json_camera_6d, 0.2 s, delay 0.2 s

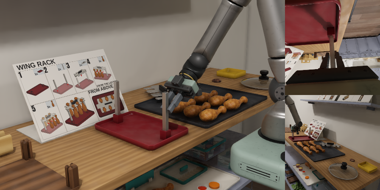R 86 44 1229, -54 75 -37, 72 19 -67, 20. Camera 514, -3 -96 -29
{"arm": {"position": [0.086, 0.044, 1.229], "rotation": [0.438, 0.629, 0.642, 0.716, 0.188, -0.672], "gripper": 0.020}}

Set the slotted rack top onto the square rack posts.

{"arm": {"position": [0.089, 0.038, 1.230], "rotation": [0.443, 0.618, 0.650, 0.716, 0.192, -0.671], "gripper": 0.043}}
